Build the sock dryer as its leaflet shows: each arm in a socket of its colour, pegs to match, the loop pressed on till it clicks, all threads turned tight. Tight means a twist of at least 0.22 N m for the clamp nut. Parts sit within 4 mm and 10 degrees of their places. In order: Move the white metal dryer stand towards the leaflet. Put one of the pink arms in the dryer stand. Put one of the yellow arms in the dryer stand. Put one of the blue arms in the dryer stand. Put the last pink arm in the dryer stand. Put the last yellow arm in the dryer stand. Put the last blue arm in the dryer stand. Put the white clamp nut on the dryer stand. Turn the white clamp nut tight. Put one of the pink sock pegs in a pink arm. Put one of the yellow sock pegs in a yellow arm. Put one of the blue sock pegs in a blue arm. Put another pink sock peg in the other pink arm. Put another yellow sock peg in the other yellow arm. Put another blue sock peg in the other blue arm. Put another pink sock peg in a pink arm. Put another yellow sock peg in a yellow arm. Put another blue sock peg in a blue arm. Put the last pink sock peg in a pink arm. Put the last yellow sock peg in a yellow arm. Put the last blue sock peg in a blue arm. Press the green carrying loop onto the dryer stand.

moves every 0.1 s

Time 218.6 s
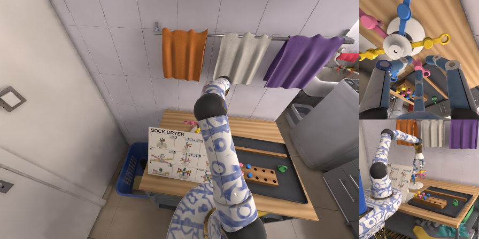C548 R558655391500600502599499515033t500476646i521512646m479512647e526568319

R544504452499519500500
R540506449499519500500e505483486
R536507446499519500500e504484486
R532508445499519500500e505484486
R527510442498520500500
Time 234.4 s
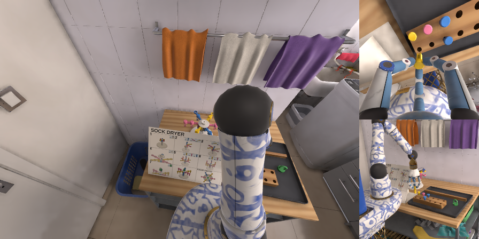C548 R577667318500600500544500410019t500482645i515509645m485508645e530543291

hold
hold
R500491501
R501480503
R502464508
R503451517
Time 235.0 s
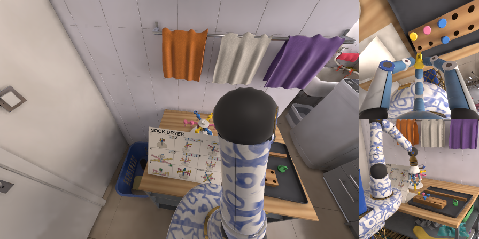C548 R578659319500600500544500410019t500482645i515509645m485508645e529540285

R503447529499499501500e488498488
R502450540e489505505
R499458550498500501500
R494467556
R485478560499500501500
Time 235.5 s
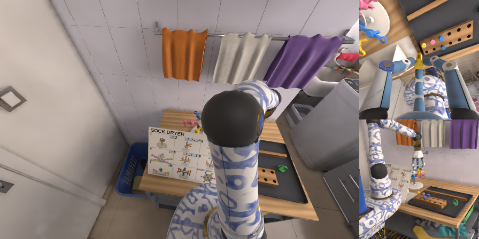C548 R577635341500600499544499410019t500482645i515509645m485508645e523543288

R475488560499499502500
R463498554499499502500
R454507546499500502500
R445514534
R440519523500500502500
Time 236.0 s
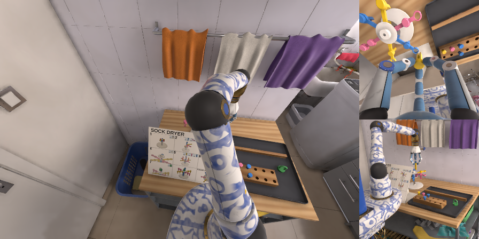C549 R557635366498600495545497411019t500482645i515509645m485508645e516554301

R437521511500499502500e473512497
R438522503499499502500e472510493
R445522497e475507490
R456520494
R472516494
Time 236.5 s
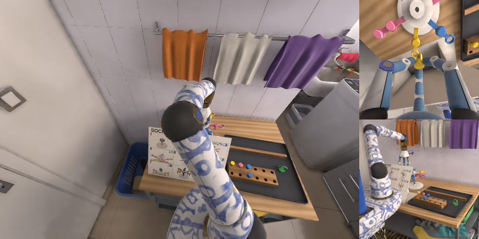C548 R528646367496600494545497411019t500482645i515509645m485508645e503559298

R485513496
R494509498
R499504499
R500501500
hold
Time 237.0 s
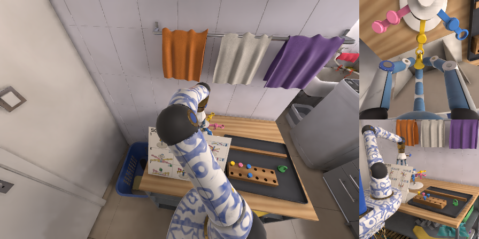C548 R523650366496600494545497411019t500482645i515509645m485508645e501560298

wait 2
R501500500
R501501500501501499500
R501503499
R501503499
R500504500
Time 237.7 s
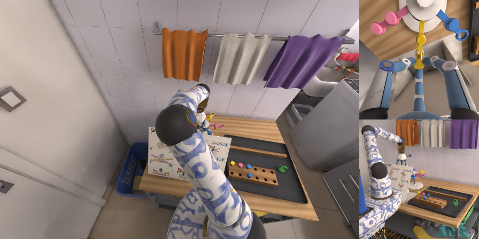C548 R524651366497600495545497411019t500482645i515509645m485508645e501560297

R500505500
hold
hold
hold
R500506500
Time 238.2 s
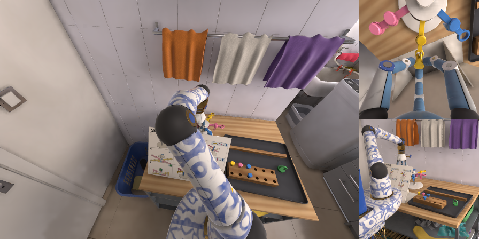C548 R524653366497600495545497411019t500482645i515509645m485508645e501560298

R500513499
R500520499
R499522499500499499500
R499519499
R499513499t500506498i491497496m508496496
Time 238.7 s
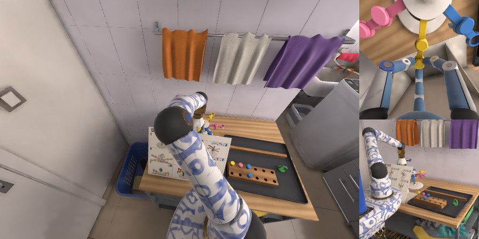C548 R523663366498600495545497411019t500482645i515509645m485508645e499564300

R500506499t500502499i497499499m503498499
Rt500499500i501500500m499500500
Rt500499500i501500500m499501500
Rt500498500i502501500m499501500
Rt500498500i502501500m498501500
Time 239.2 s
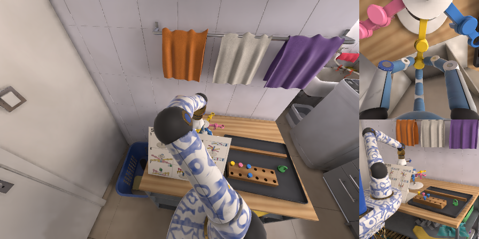C548 R523663366497600495545497411024t500480646i517510645m483509646e499564301

Rt500497500i503502500m497502500
Rt500497500m496502500
Rt500497501i503502501m496502501
Rt500497501i503502501m497502501
hold
hold
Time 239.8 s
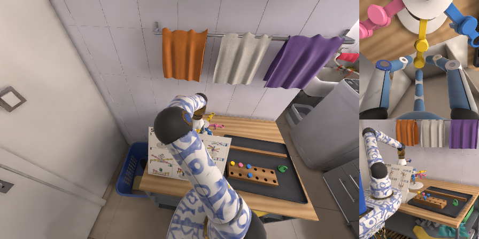C548 R523663366497600495545497411034t500475647i522512646m479512647e499564301

R502491501t500499500m499501500
R507483502500499500500
R525481505500495500500
R546484509501491500500e522495513
R561491508501488501500t500504499i496498499m505497498e528497518
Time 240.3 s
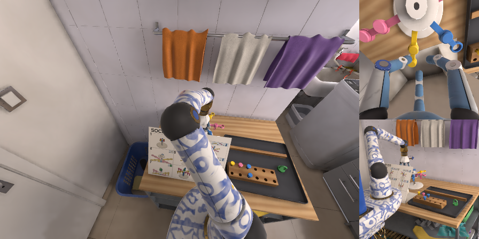C548 R533656368498600496551497414036t500474647i522513646m478513647e504561303

R566498502501485500500t500501500i499500500m501499500
R566503494501484500500t500503499i496498499m504497499
R565506488502483500500t500499501i501500501m499501501
R563509479502482500500
R559512471502482499500i502501501
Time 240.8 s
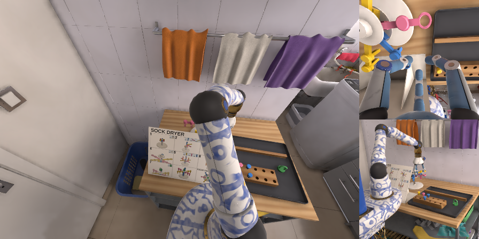C548 R568658364497600497574500433031t500476647i520512646m480512646e523558310

R553513463502482499500
R547514456502482499500e528489496
R541514450501482499500
R535515446501483499500
R528516442501484499500
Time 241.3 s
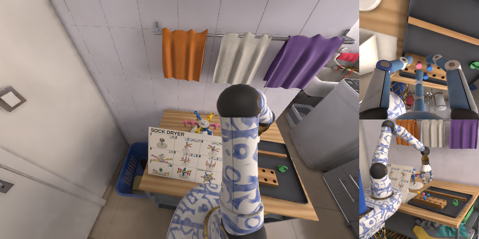C548 R592666341499600499592501460033t500475647i521512647m479512647e539552308

R521517440501485499500
R514516446500488499500
R508515455500491499500
R504513470499494499500
R502511483499496499500
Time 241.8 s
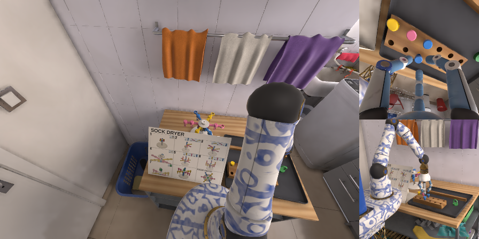C548 R599674315500600500598500479033t500475647i521512647m479512647e552547301

R500508493
R500504498500500500500
R500501500
hold
hold
R500504500
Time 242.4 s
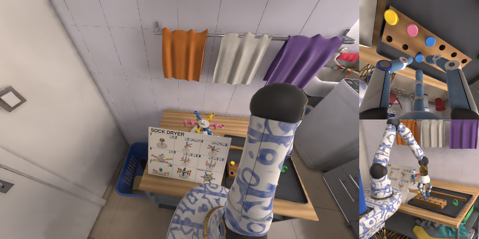C548 R599677313500600500598500480033t500475647i521512647m479512647e553548301

R500509500
R501514500
R500516500t500504500i497499500m502498500
R500513500t500506500i495497500m504497500
R500508500t500506500
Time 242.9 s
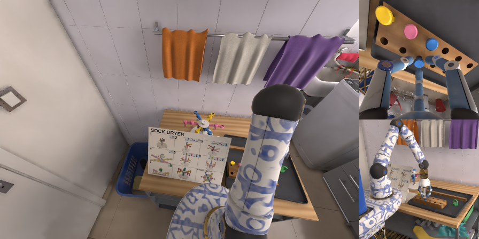C548 R599683313500600499598500480028t500478647i519511647m481511647e557551305

Rt500506500i495497500m504498500
R500501500i495497500m504498500
Rt500503498i496498498m503498498
R500499500t500506496i492495495m508495495
R500496500t500510494i487493492m513493492
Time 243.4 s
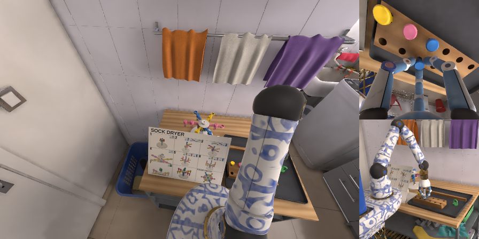C548 R600684313500600500598500480020t500483646i515509647m484509646e558551305

R500491500t500511495i487493493m513493493
R500483499
R500476499m512493494
R499471500
R500471500
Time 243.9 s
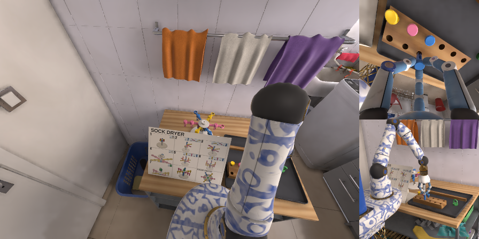C548 R600674313500600500598500480019t500483646i515509646m484509646e552546299

R500478500e486492488
R500486500
R500493500
hold
hold
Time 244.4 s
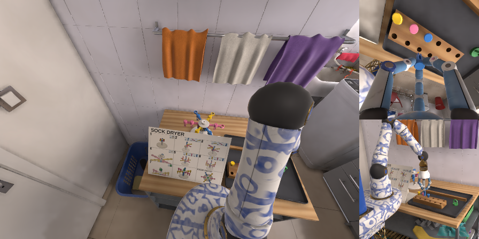C548 R600667313500600500598500480019t500483646i515509646m484509646e548543295

hold
R500493504
R499484509
R495475523499499500500
R491470538
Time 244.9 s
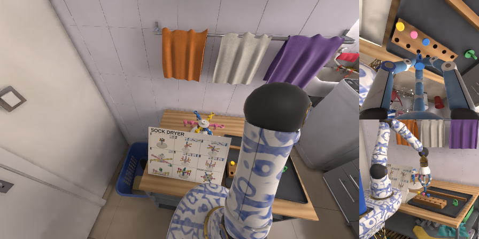C548 R598659320500600499598500481019t500483646i515509646m484509646e545542293

R484470548
R477473551500499500500
R470476551
R464479550499499500500e476508509
R458483546499498500500e475508509
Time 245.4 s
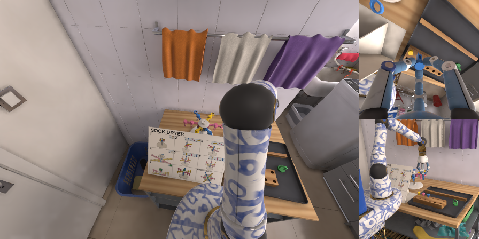C548 R584646346501600498598498482019t500483646i515509646m484509646e534544295

R452487542
R447492535500499500500
R446497528500499500500
R451505520500499500500
R461512512
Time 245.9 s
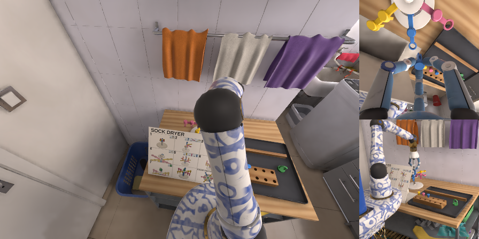C548 R557645361502600497599497485019t500483646i515509646m484509646e522548297

R478515506i488492493m512492494
R491513502
R498509500
R499504500
R500501500
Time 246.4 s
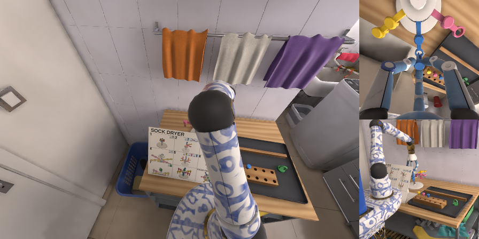C548 R553650362502600498599498485019t500483646i515509646m484509646e519550298

hold
hold
hold
R501502499499499500500
R501504499
R501505500499500500500
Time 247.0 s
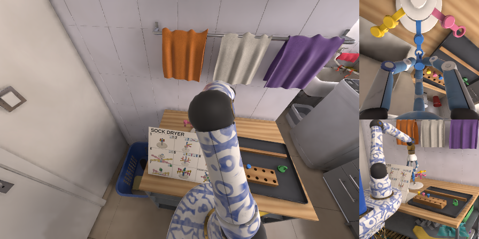C548 R553651362502600497599498486019t500483646i515509646m484509646e519551299

R501504500
R500504500
R500504500
R500503500
hold
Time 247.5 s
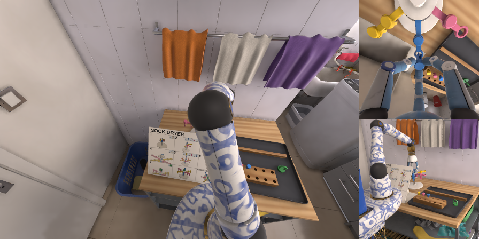C548 R553653362502600496599497485019t500483646i515509646m484509646e519552300

hold
hold
R500506499
R500513499
R500520499e496509509
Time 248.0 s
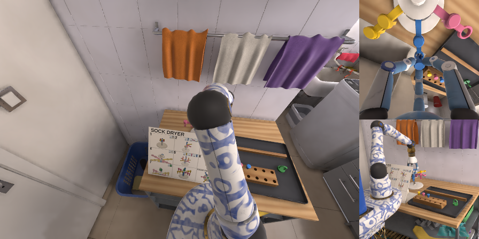C548 R553657362502600496599498485019t500483646i515509646m484509646e519552302

R500522499e496511511
R499519499
R499512499500500501500t500507497i491494496m509494496
R499506499t500503499i497498499m503498499
Rt500499500i501500500m499500500
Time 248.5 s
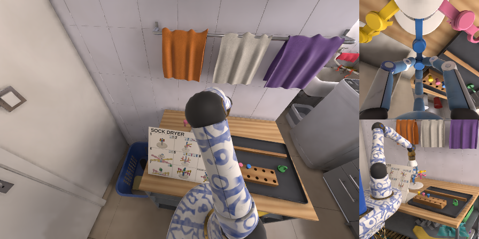C548 R553664361501600496599498485020t500482647i515509646m483509646e518556305

Rt500499500i501501500m499501500
Rt500498499i502501500m499501499
Ri503502501m499501500
Rt500496500i505503501m497502500
Rt500497500i506503501
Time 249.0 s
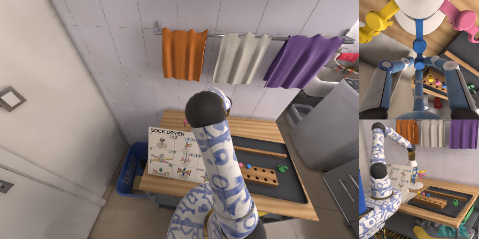C548 R553664361501600496599498485027t500479646i518511646m480511646e518556305

Rm499501500
Rt500499500i502501500
Rt500499500m500501500
hold
Rt500499500i500500501m499501500
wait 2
R502492501500499500500
R506484501500495500500
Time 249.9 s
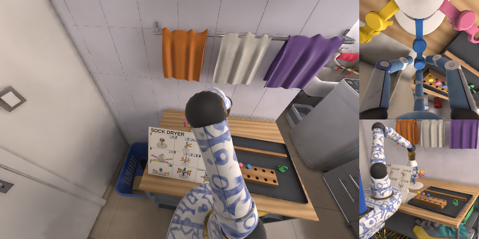C548 R553663361501600496599498486033t500476646i521512647m479512646e518555305

R522479504500480500500
R538479506500464501500
R546481504501453502500
R545484498501449502500
R540486492501448501500
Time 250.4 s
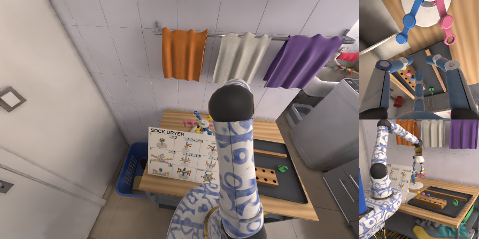C548 R571653363501600497588501548033t500476646i521512647m479512646e533550304

R536490488501447501500
R531493483501447501500e524490489
R528496478501447501500
R523500473501447501500
R519504469500447500500
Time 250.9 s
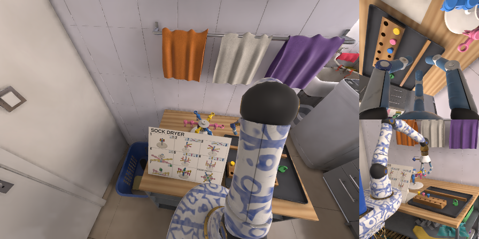C548 R587650353500600499511501599033t500476646i521512647m479512646e547544297

R514510464500447500500
R509518459501448500500
R504530457501452500500
R501539460500458500500
R499542471500472500500
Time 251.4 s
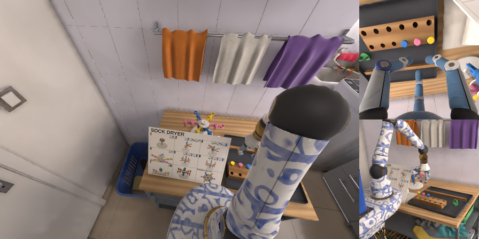C548 R592663332500600500429500571033t500476646i521512647m479512646e556541289

R498538483500485500500
R498529492500494499500
R499519498500498499500
R500510500
R500504500
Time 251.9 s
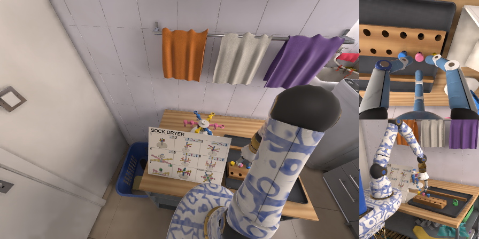C548 R591676328500600500420500560033t500476646i521512647m479512646e561545295

hold
hold
hold
R500504500
R499509501
R499514501499499500500
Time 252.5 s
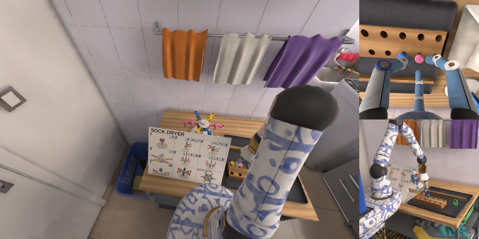C548 R591679328500600500420500560033t500476646i521512647m479512646e561546297

R500516501t500502501i497498500m502499501
R500514501t500507501i495497500m507496501
R500508501t500504500m504498500
R500503500t500506500i495497500m505497500
R500501500t500503499i497498499m504498498
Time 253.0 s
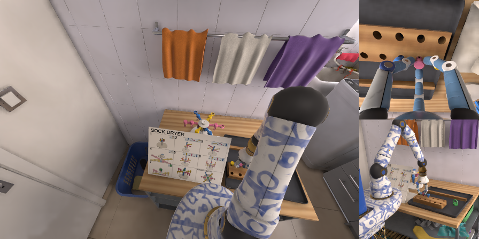C548 R591684328500600499420500559022t500481647i517509647m483510647e564549301

Rt500506497i493496496m508495496
R500500500t500509495i488493493m512493493
R500496500t500509496m512493494
R500491500t500507498i491495496m509494496
R500483500t500507497e489491490
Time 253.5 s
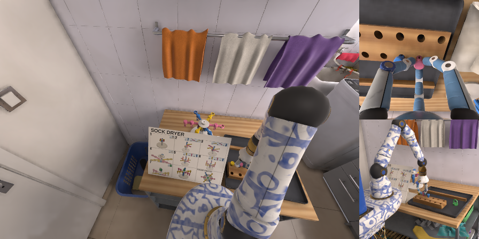C548 R591683328500600500420500559019t500483646i515509646m485509646e563548300

R500475499e486488485
R500470500m510494495e486486481
R500471500t500509496i490494495m512493494
R500477500t500510496i488493494m513493493
R500485500t500510495i487493493m514492492
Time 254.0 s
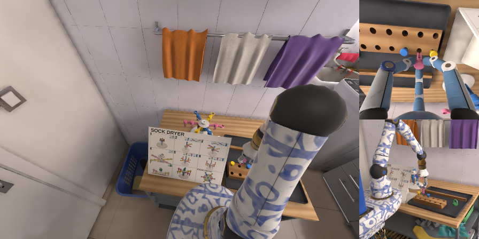C548 R591669328500600500420500559019t500483646i515509646m485509646e557542290

R500493500t500508496i489494494m511493494
Rt500507497i491495496m509494496
hold
hold
R497496509m509494495
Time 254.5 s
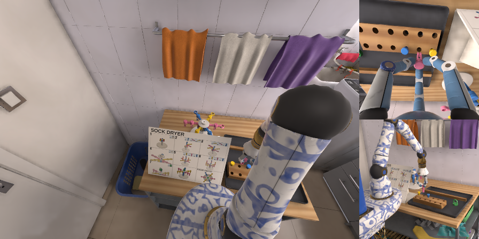C548 R591667328500600500420500559019t500483646i515509646m485509647e556541289

R493491520
R488485537
R484479550500499500500
R481476559
R479475562t500508496i490495495m511494494
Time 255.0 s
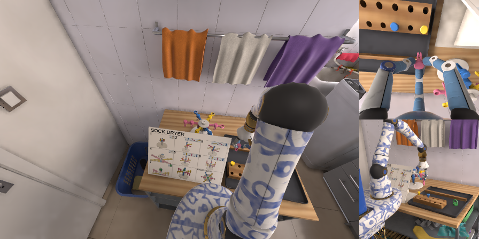C548 R584658349501600499419501559019t500483646i515509646m485509646e552543295

R479476563501499500500t500509496i489494494m512493494
R480477563t500511495i487493493m513492493e489518528
R481482558501499500500
R483487550
R489496535
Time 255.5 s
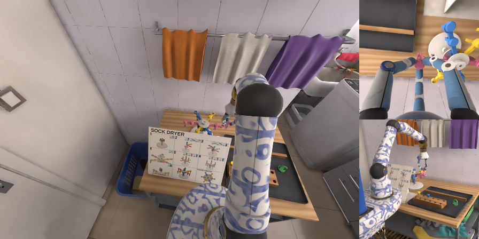C549 R573648379501600499418502558019t500483646i515509646m485509646e547553309

R494504520
R498506508
R500504502t500508496i490495495m511493494
Rt500507497i492496496m509494495
hold
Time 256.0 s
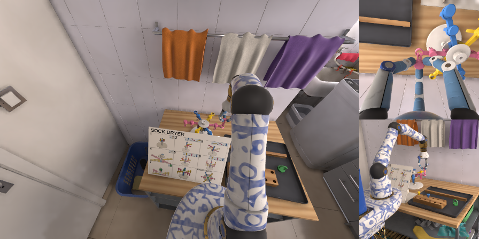C548 R572650385501600500418501558019t500483646i515509646m485509646e547557313

hold
R500501500500499499500
R500503501
R500504501
R501503500499500500500
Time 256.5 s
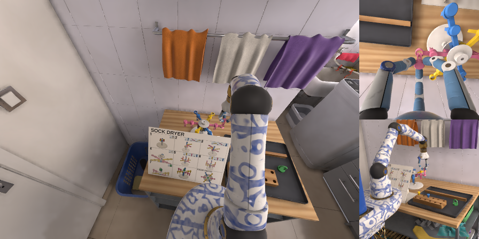C548 R572651385502600500418502557019t500483646i515509646m485509646e547557313

R500504500
R500504500
R500503500
hold
hold
hold
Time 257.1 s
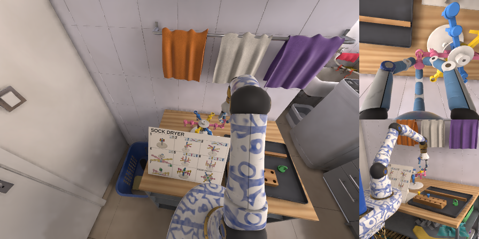C548 R572653385502600499418502557019t500483646i515509646m485509646e547558314

R500506500
R500513500
R500520500
R500523500501500499500
R500519499
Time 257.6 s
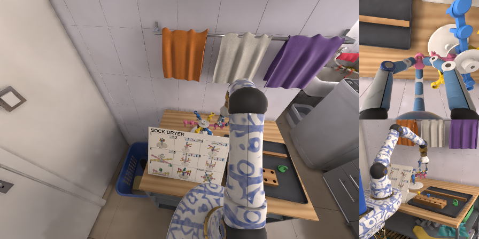C548 R572661385502600499418502557019t500483646i515509646m485509646e547560316

R499512499t500505498i494497497m507495497
R500506500t500502499i498499499m502498499
Rt500499500i501500500m499500500
Rt500499500m499501500
Rt500498500i502501501m499501500
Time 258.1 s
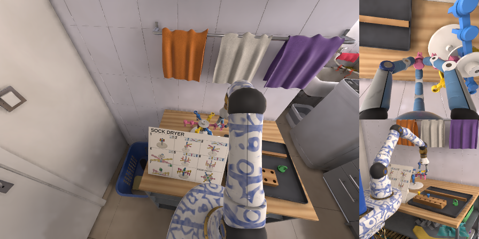C548 R572663385502600500418502557022t500481646i516509646m483510647e547561317

Rt500498500i503502501m499501500
Rt500496500i505503501m497502500
Ri506504501
Ri506504501
Ri506504501
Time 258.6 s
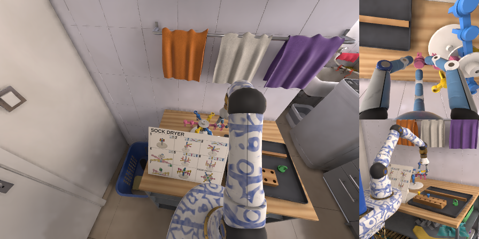C548 R572664385502600499418502557031t500477647i521512646m480512647e547561317

Ri503502501
Ri500500501
Rt500499500i499499500m499500500
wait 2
R501492499500503500500
R504485496500508500500
